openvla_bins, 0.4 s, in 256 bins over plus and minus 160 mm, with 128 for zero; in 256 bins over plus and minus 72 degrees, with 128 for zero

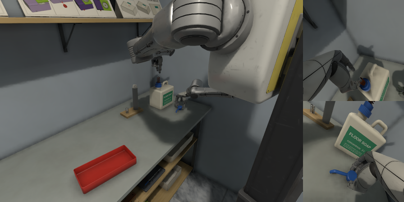R 226 44 1281, -2 89 46, -64 -36 68, 31, tips 15 28 134, 26 75 135, 6 75 135, -11 47 60. L 53 -227 1205, 10 88 47, 31 42 -85, 20, tips 14 -25 134, 16 -76 136, 6 -47 80, -11 -43 71. Base. Camera 629, 0 -90 -44

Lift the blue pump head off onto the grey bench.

128 128 128 128 128 128 39 128 128 128 128 128 128 128 128 128 128 128 128 128 147 137 128 128 128 51 128 128 128 128 128 128 128 128 128 128 128 128 128 128 128
